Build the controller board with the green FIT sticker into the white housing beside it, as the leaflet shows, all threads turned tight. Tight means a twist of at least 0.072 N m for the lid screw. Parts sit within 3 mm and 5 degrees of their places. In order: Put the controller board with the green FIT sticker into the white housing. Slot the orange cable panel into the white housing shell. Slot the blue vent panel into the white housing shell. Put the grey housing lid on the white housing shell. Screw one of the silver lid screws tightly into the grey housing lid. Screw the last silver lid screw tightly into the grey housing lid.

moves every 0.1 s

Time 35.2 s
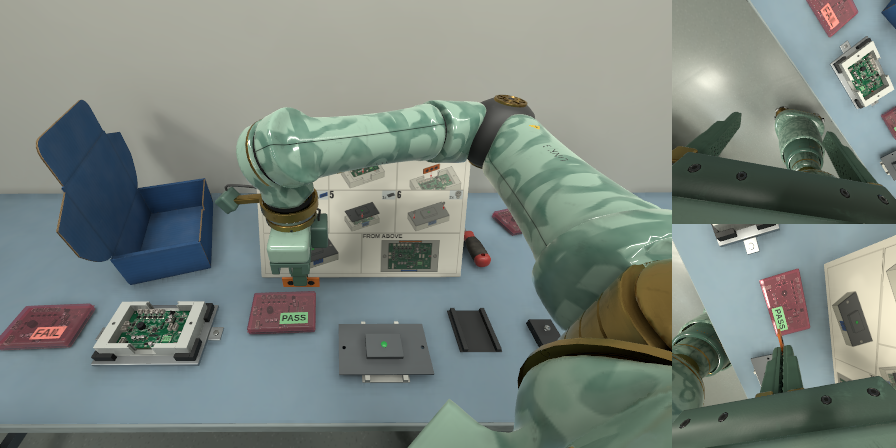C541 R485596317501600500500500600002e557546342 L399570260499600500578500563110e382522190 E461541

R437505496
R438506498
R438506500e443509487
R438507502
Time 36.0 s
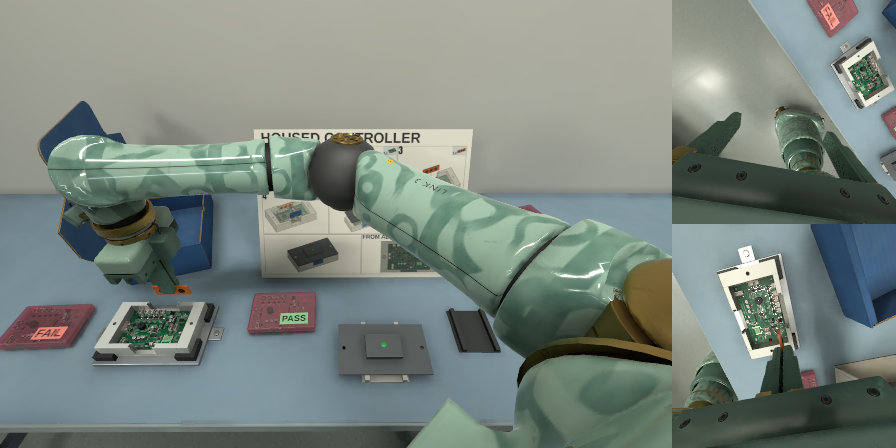C541 R431604320501600499500501600002e506553327 L399570261499600500578500563110e382523190 E461541

R461519509
R478520506
R492517503
R499510502
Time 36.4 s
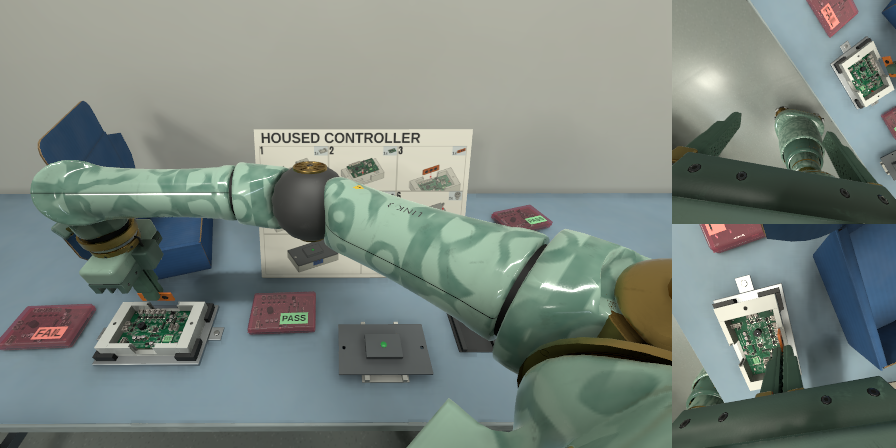C541 R422612322500600500500500600002e495557318 L399570261499600500578500562110e382523190 E461541

hold
hold
hold
R502500501500500503500
R503501500500500506500
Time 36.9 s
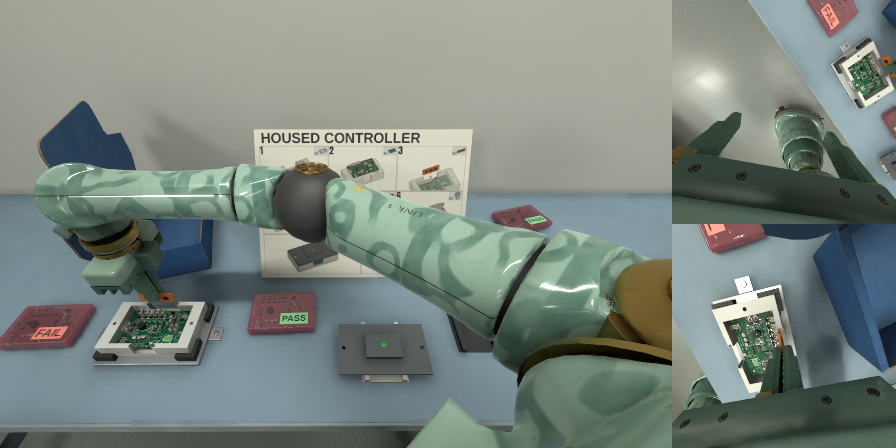C541 R423613322498600500500500600002e497558319 L399570261499600500578500563110e382523190 E461541

R503502500499500507500
R502502500499500507500
R501503500499500505500
R501504499
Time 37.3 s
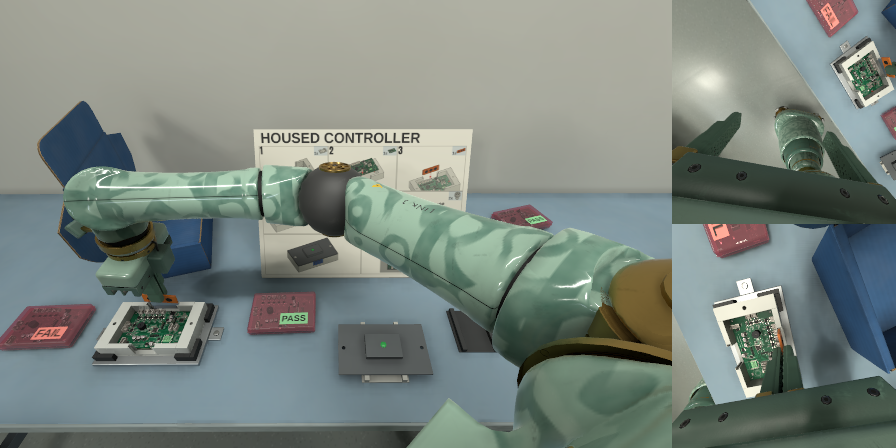C541 R423614322488599499500501600002e502561323 L399570261499600500578500563110e382523190 E461541

R502503499500500500500
R502501500500500499500
R501501500500500496500
R500502500500500493500
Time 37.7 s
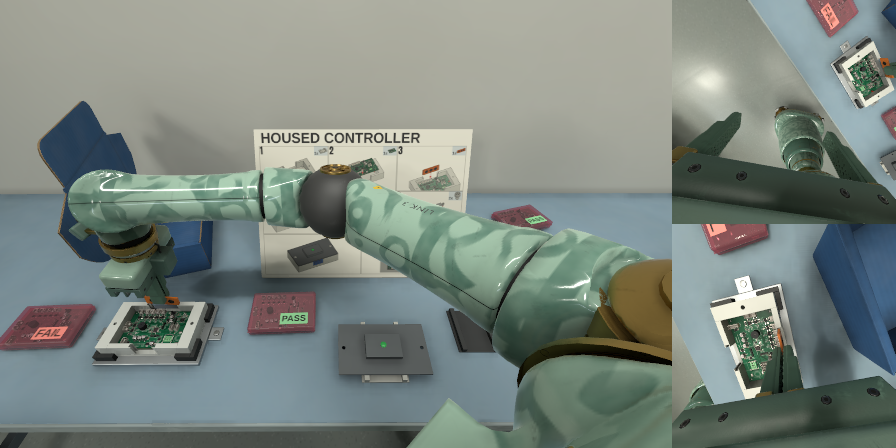C541 R424615322491600499500501600002e502561322 L399570261499600500578500563110e382523190 E461541

R500503500500500493500
R500503500501500494500
R499504500
R499506500
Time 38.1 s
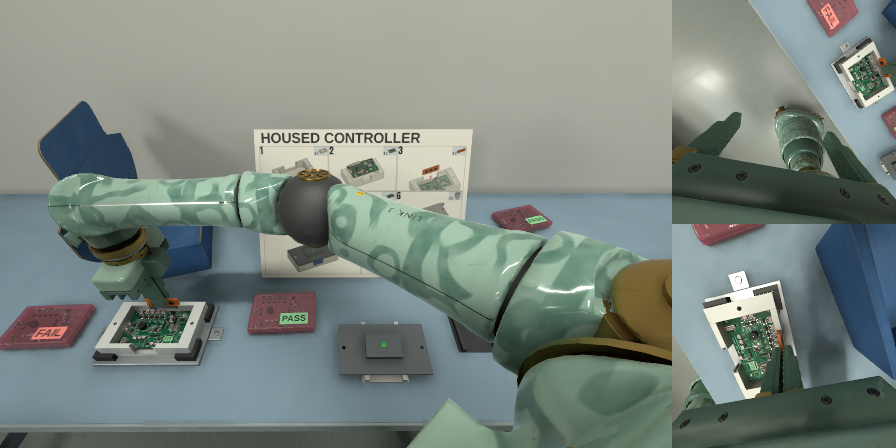C541 R423617322500600499500501600002e496560318 L399570261499600500578500563110e382523190 E461541

R500507500500500500500
R501507500
R500505500
R500503500
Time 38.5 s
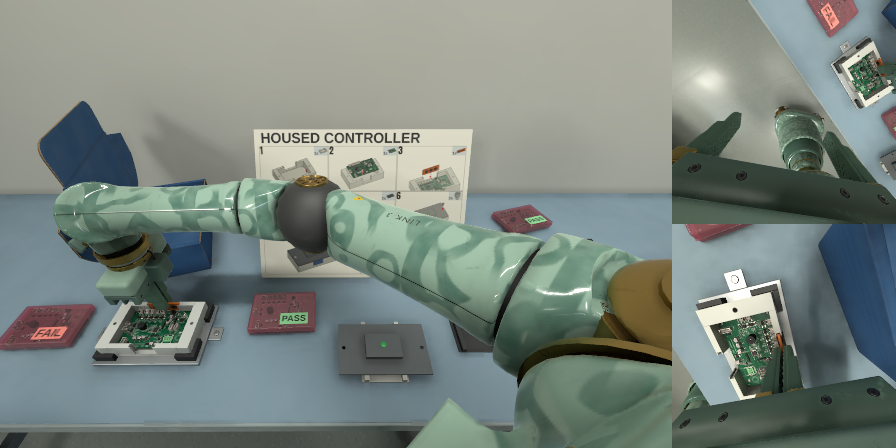C541 R423620322500600499500501600002e496562317 L399570261499600500578500563110e382523190 E461541

hold
hold
R500500500
hold
R501500500500500500514
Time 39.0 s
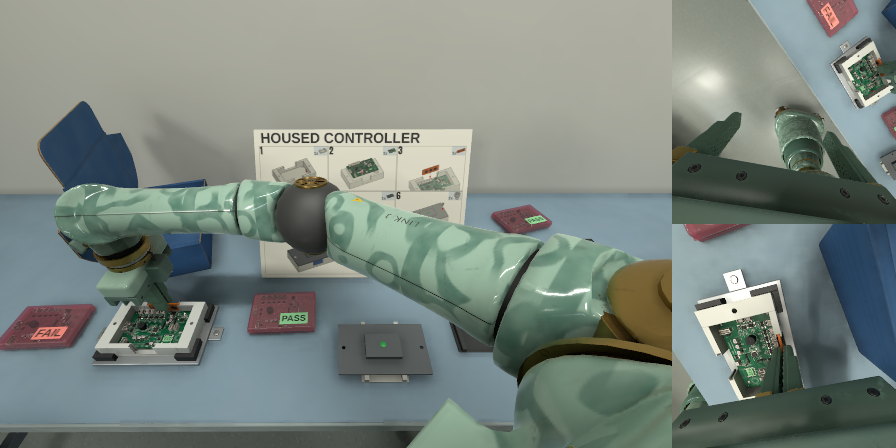C541 R423620322500600499500501600004e496562317 L399570261499600500578500563110e382523190 E461541

hold
R500500499
hold
hold
hold
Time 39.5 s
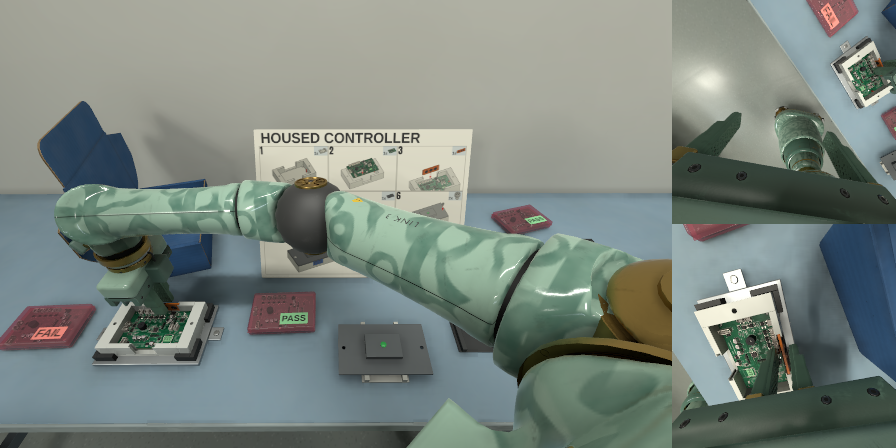C541 R423620322500600499500501600016e496562317 L399570261499600500578500563110e382523190 E461541

R501493500
R501486501500501500497
R505481507500507501500
R512481514501514502496
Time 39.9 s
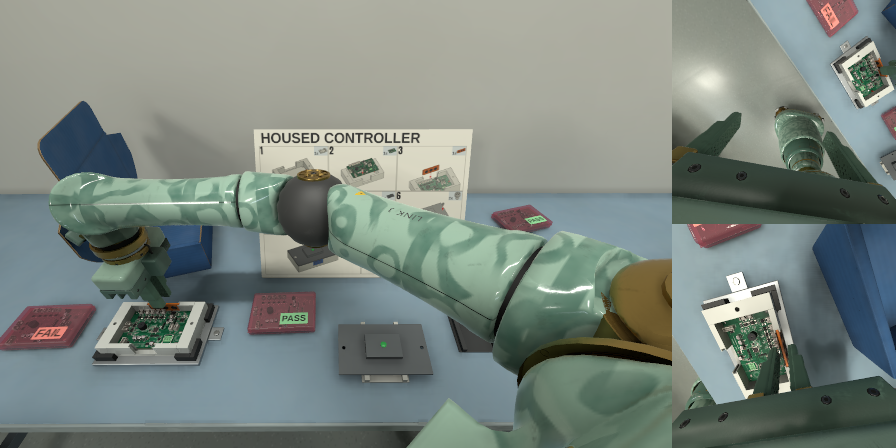C541 R424615323499600499505501600013e497559319 L399570261499600500578500563110e382523190 E461541

R521488526502524504500
R529497536503532506500
R532501540504536506500
R530502540504537506491
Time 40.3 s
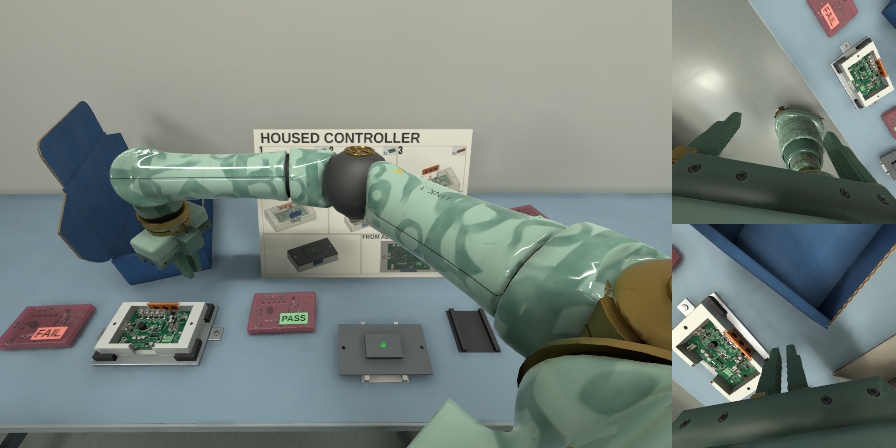C541 R435613338492600506548499588009e512558330 L399570260499600500578500563110e382523190 E461541

R522507539504535506500
R513513537503532505500
R503518531503527503500
R496520525503522502500
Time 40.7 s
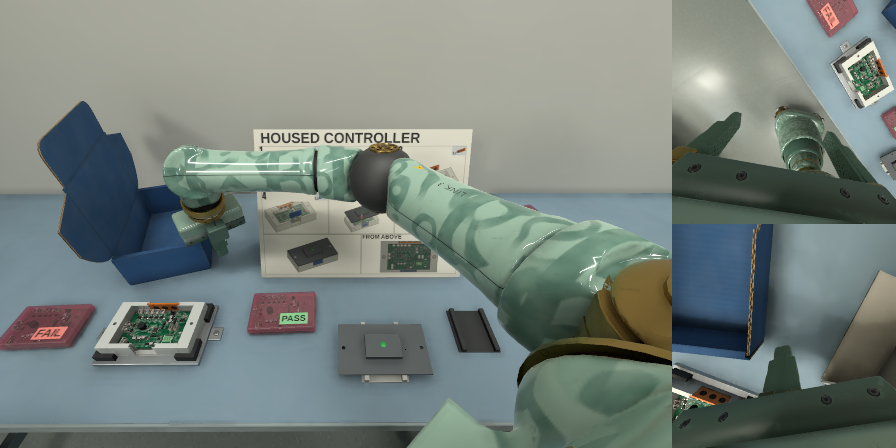C541 R441618354490598515584500555000e518560333 L399570260499600500578500563110e382523190 E461541

R493516518503515502500
R495511511503509501500
R497505505
hold
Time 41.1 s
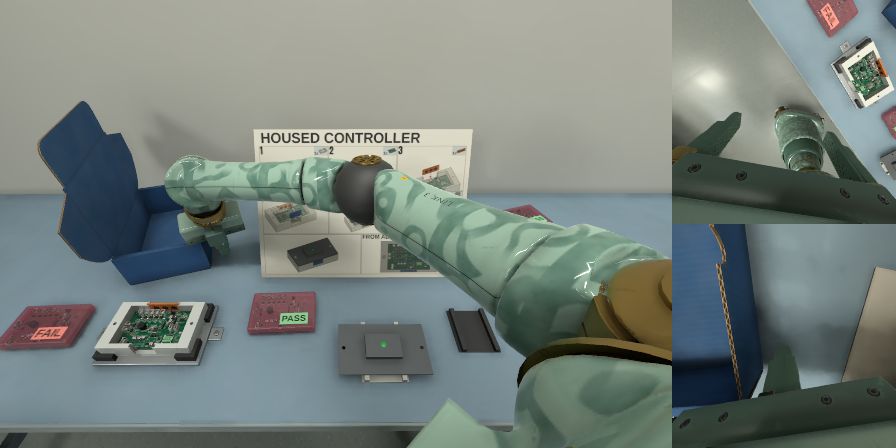C541 R439624360492598519592500540000e513562330 L399570261499600500578500563110e382523190 E461541

R500499499500500501500
hold
R500499500500500500500
R500499500
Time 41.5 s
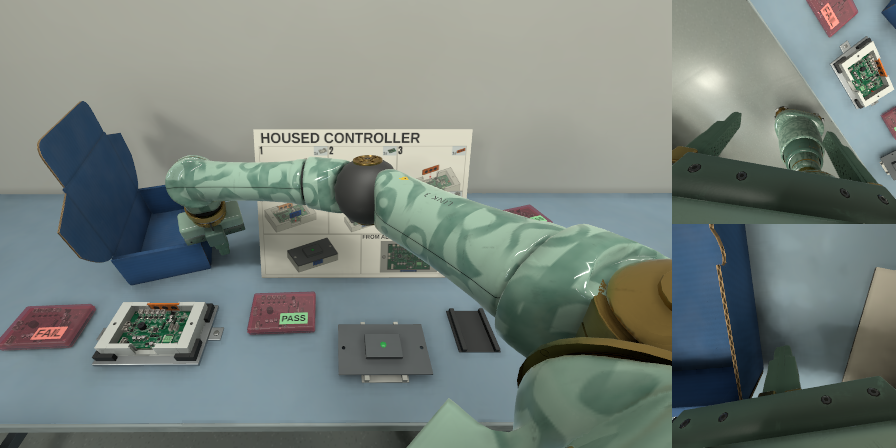C541 R439624360491598519592500540000e513562330 L399570261499600500578500563110e382523190 E461541

hold
hold
hold
R498500499
R496500498
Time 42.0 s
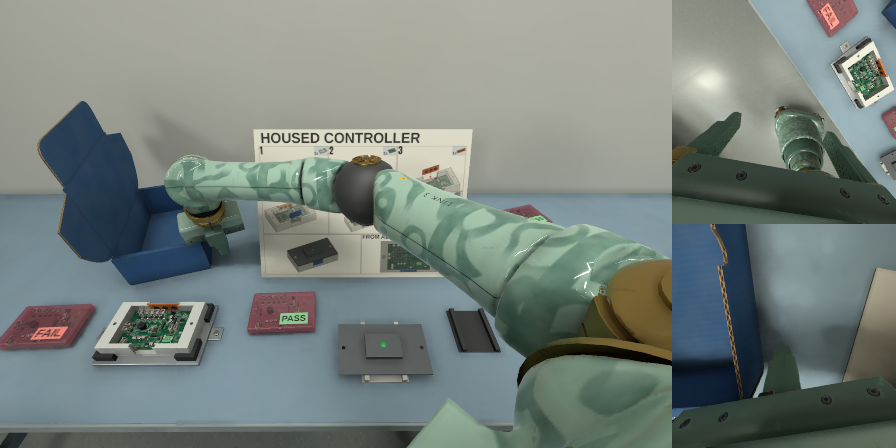C541 R438624359492598519592500540000e513562330 L399570261499600500578500563110e382523190 E461541

R495499497
R496499498
R494499498
R492499497
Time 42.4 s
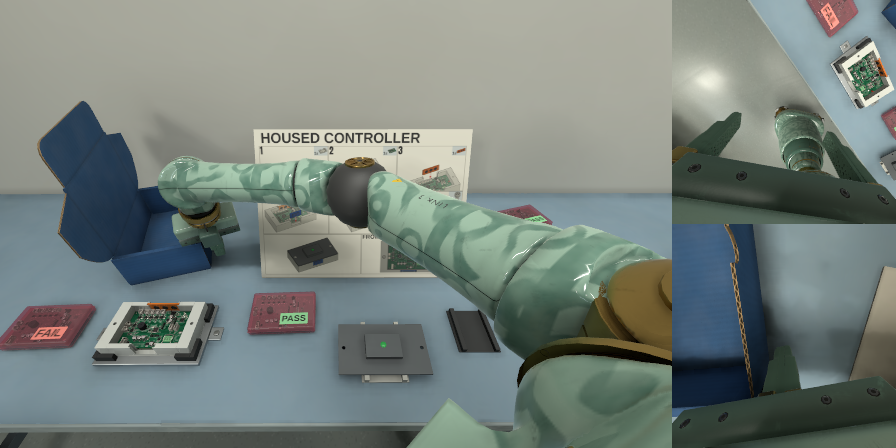C541 R436624358492598519592500540000e510562329 L399570261499600500578500563110e382523190 E461541

R493499497
R495499498
R495499498
R496500498
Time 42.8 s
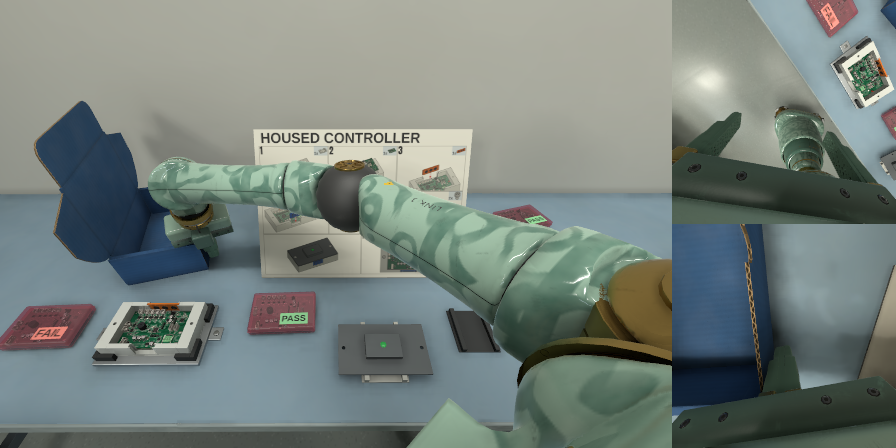C541 R433624358492598519592500540000e507562327 L399570261499600500578500563110e382523190 E461541

R498500498
hold
hold
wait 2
R498499498
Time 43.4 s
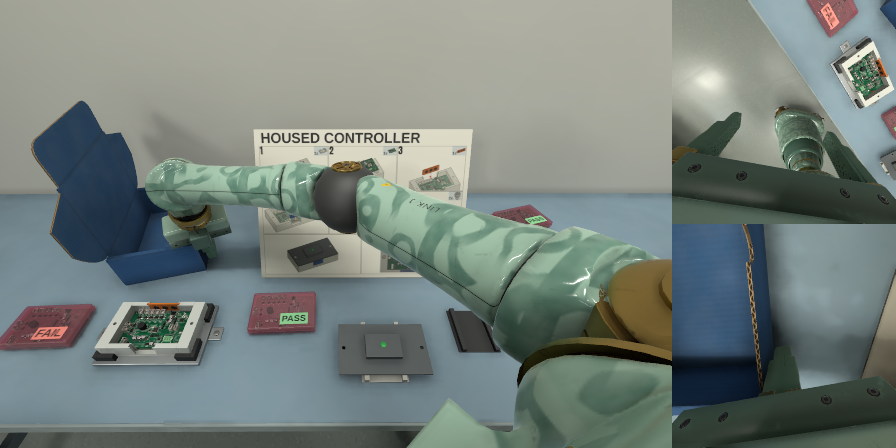C541 R433624357492598519592500540000e507562326 L399570261499600500578500563110e382523190 E461541

R495499497
R492499495
R490499494
R488499494
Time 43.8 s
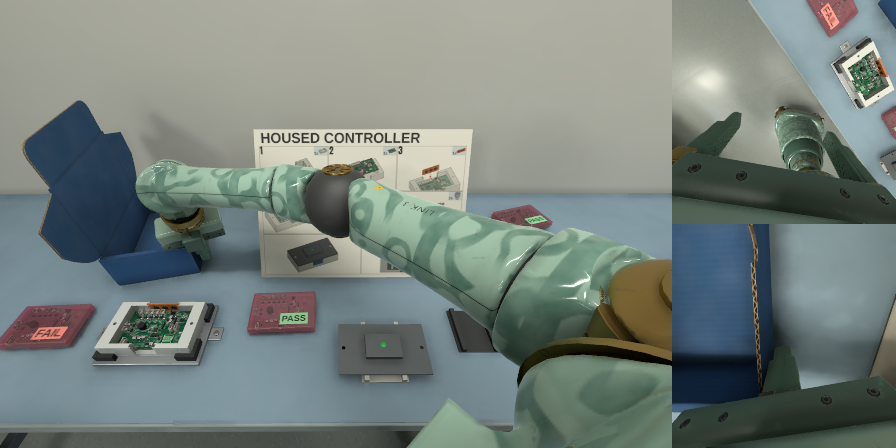C541 R429624355492598519592500540000e503562323 L399570261499600500578500563110e382523190 E461541

R488499494
R489500493
R489500493
R488499494
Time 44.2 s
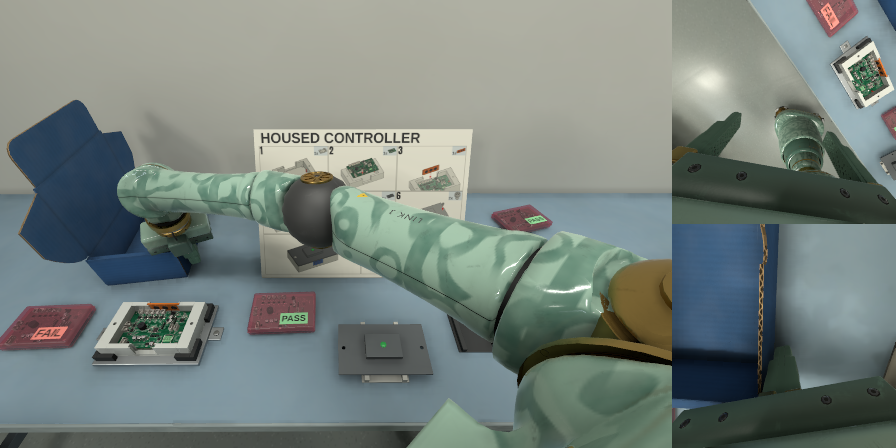C541 R424624353492598519592500540000e497561318 L399570261499600500578500563110e382523190 E461541

R489499494
R492499495
R495499496
R501497497
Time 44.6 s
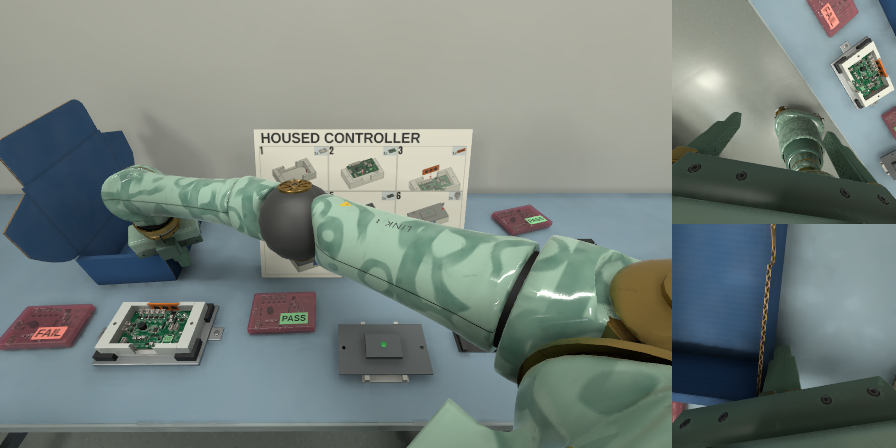C541 R420624351492598519592500540000e491560313 L399570261499600500578500563110e382523190 E461541

R507494498
R510493499
R510493498
R506496498
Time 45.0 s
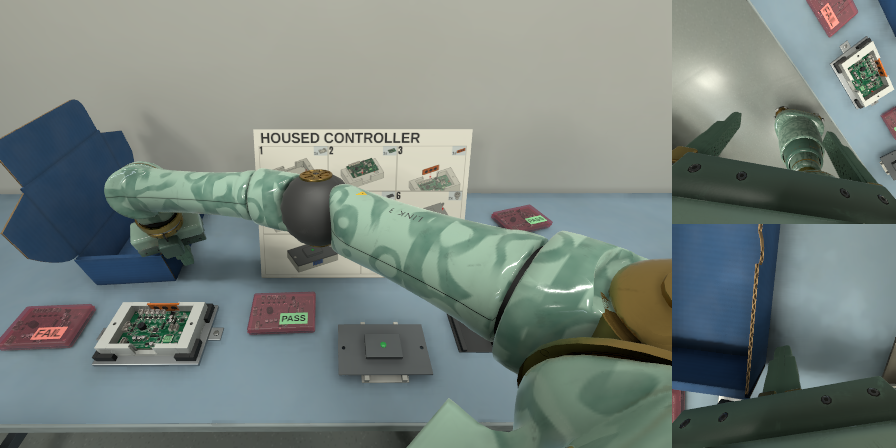C541 R424621350491598519592500540000e498560320 L399570261499600500578500563110e382523190 E461541

R503498499
hold
hold
R500493499
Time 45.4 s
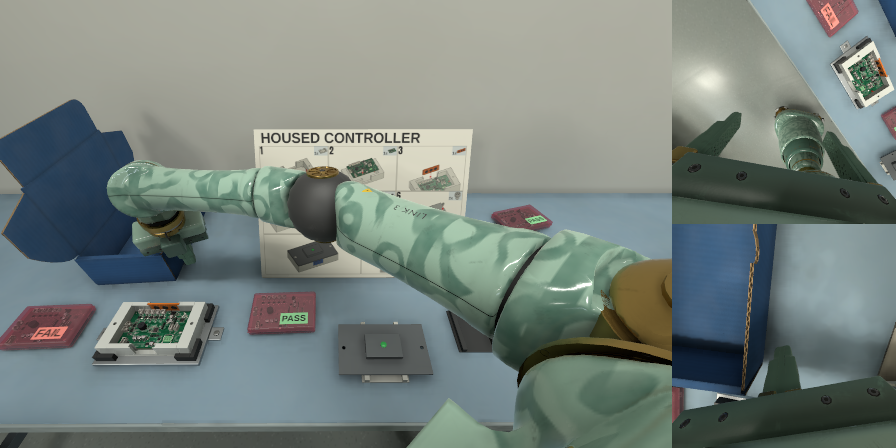C541 R424621350492598519592500540000e499560320 L399570261499600500578500563110e382523190 E461541

R503485499e505490508
R517479496500497500500
R534477492499495499510
R548477490498493499507
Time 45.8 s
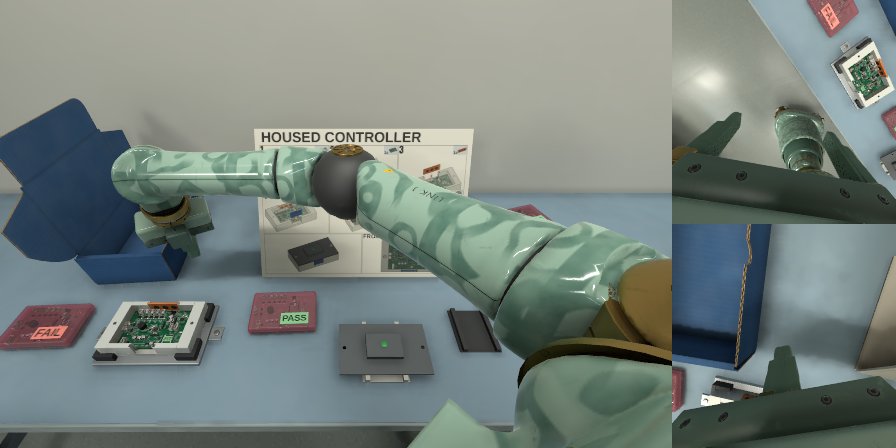C541 R432612348491598519590500544006e509556329 L399570260499600500578500562110e382523190 E461541

R556479488498492499500
R560484489498491499504
R561488490498491498505
R562492491498491498500
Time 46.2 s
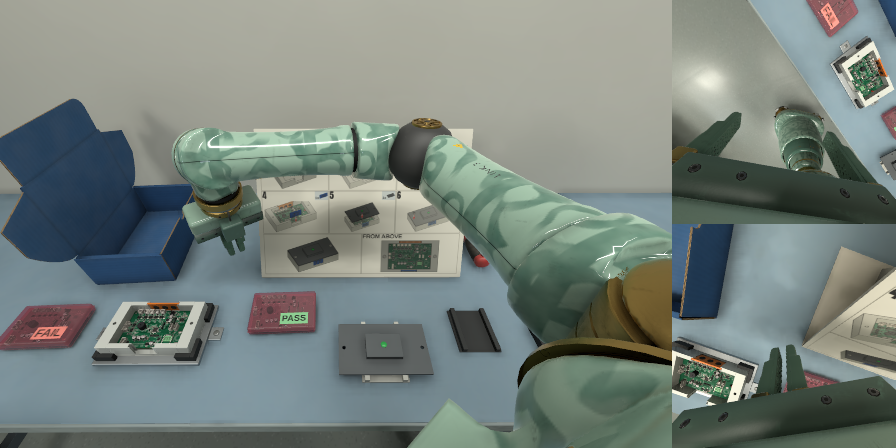C541 R457605343490598516583500555008e535553340 L399570260500600500578500563110e382523190 E461541

R563494492497491498503
R563495493497491498500
R563495492498491498500
R563495492498491498500
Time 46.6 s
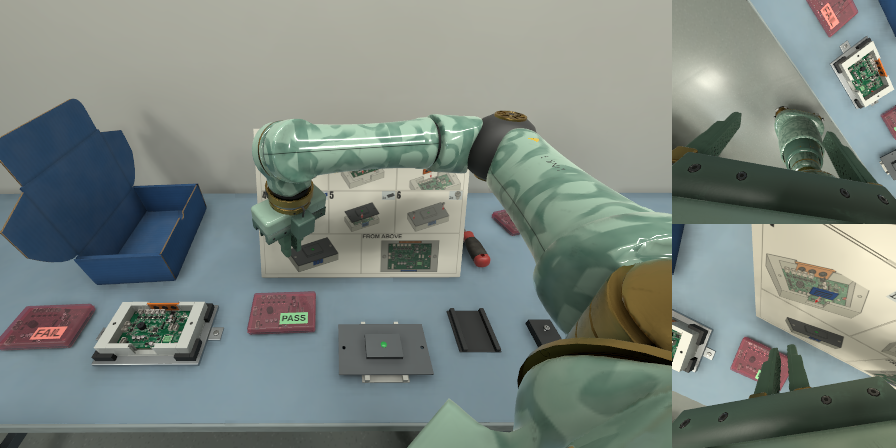C541 R485603340489599512575500566011e563551341 L399570260500600500578500563110e382523190 E461541

R563495492498491498505
R563495493498491498500
R563496493498490497500
R563496494498490497500
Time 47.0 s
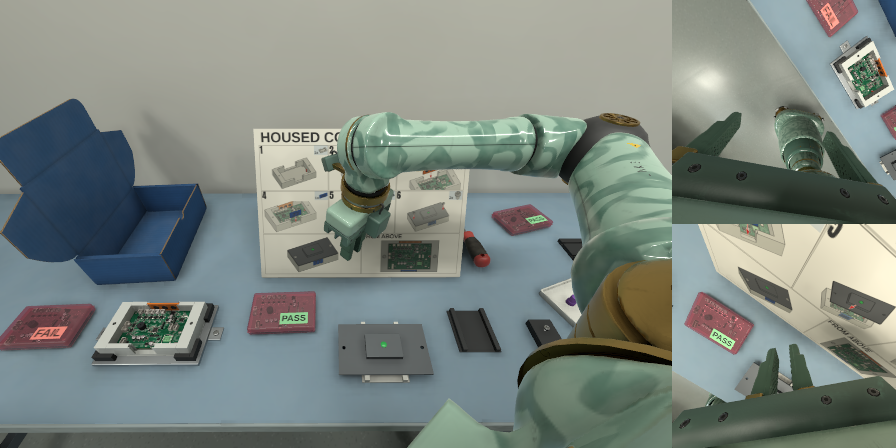C541 R512601337490599509565500576016e590549331 L399570260499600500578500563110e382523190 E461541

R564497496498491498504
R564498499499491498500
R564499502499490498500
R564500505499490498500
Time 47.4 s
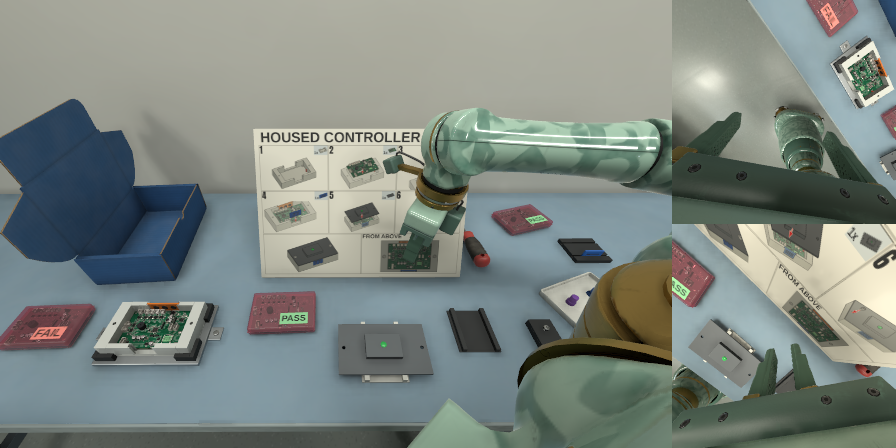C541 R539600336491599506553500585020e613544310 L399570260499600500578500563110e382523190 E461541

R564502507499491498500e532493448
R564504509499491497500e523497454
R563504511499491497503e517499460
R563505512499491497500e513501465
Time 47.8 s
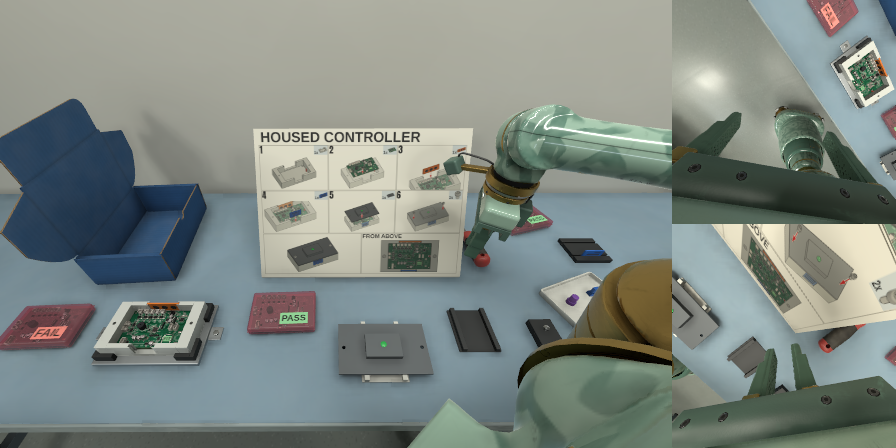C541 R567601340493600503540500592023e624541290 L399570260499600500578500563110e382523190 E461541

R562505512500491498500e509503471
R563505512500491498500e506505478
R563504512499491497500e504507484
R562504512499491497500e502507490
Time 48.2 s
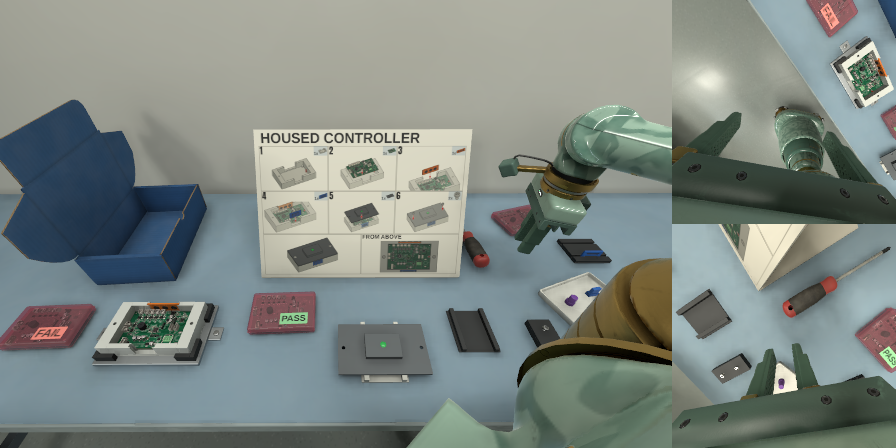C541 R594604346495600501527500596023e627544279 L399570261499600501578500563110e381523190 E461541

R562505513500491497503e501508495
R562505513500491498500e500509500
R562506514500491498500e499508506
R561508516500491497500e497509514
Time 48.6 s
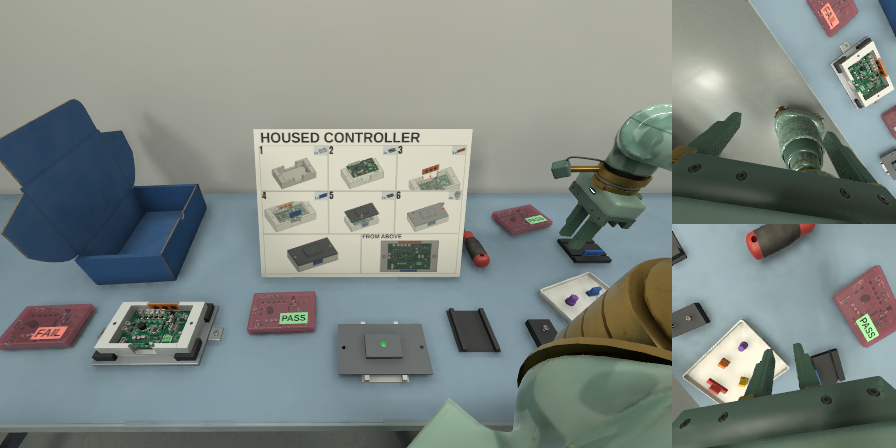C541 R617606351496600500515500599026e627548279 L399570260499600500578500563110e382523190 E461541

R559509517500491497500e495510521
R551513516500492497500e493511523
R539517513500494497500
R522517508
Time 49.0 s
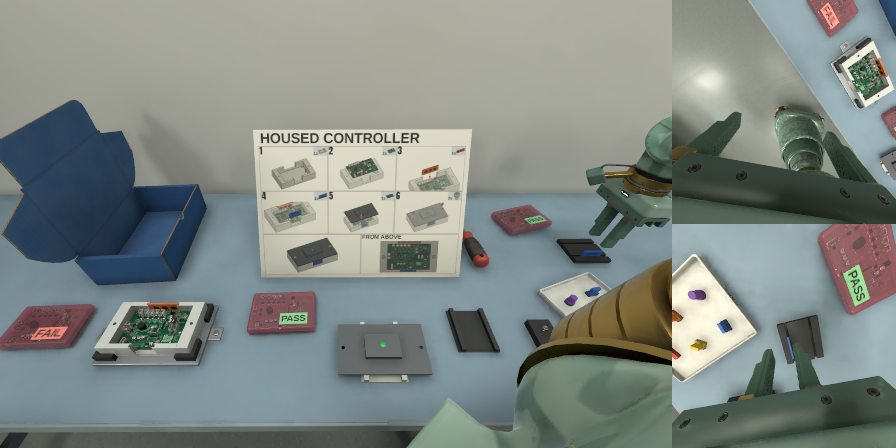C541 R643613358499600499501501600026e625552288 L399570260499600500578500563110e381523190 E461541

R508514504501499498500
R502507501
hold
R500500501
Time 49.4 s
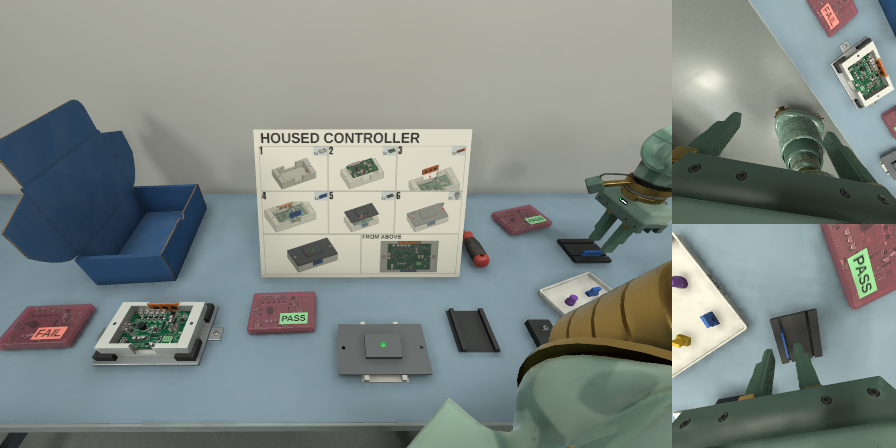C541 R645617359500600500500500600026e624553290 L399570261499600500578500563110e382523190 E461541

hold
R500500500500500500497
R500503500
R501506500500500500496
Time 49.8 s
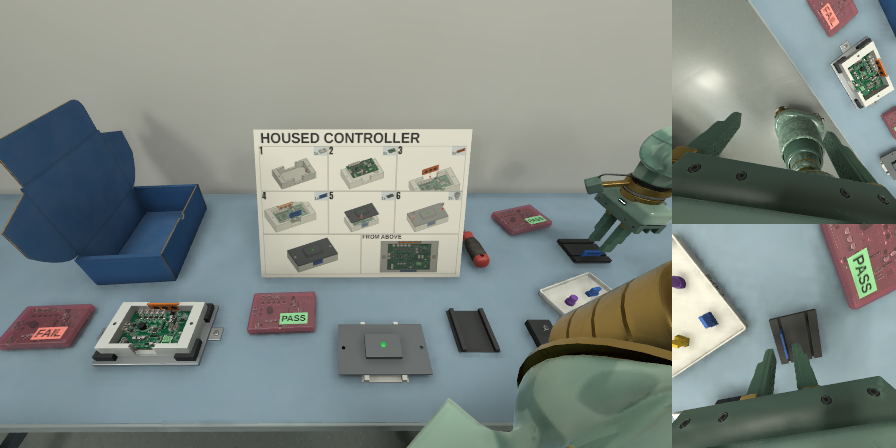C541 R645618359500600500500500600023e624553290 L399570261499600500578500563110e382523190 E461541

R501510501
R501512501
R501511500
R500508500
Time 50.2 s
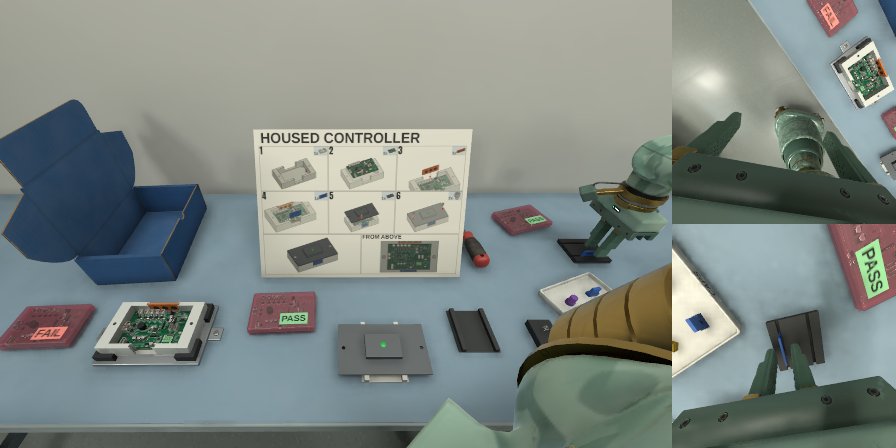C541 R645622359500600500501500600020e623554291 L399570261499600500578500563110e382523190 E461541

R500504500
hold
hold
R500499499500500500480
hold
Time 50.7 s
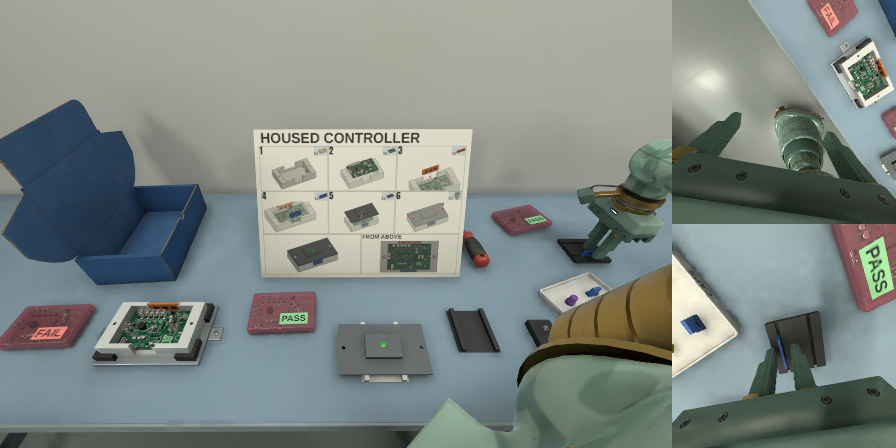C541 R645624360500600500501500600020e623555292 L399570261499600500578500563110e382523190 E461541

hold
hold
R500500500
hold
hold
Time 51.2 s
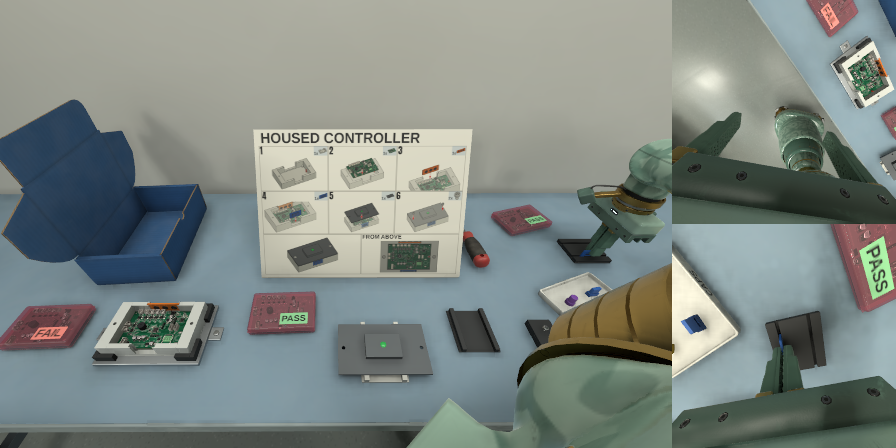C541 R645623360500600500501500600002e623555292 L399570261499600500578500563110e382523190 E461541

R500492500
R499484500
R494475498
R486468496e505493489
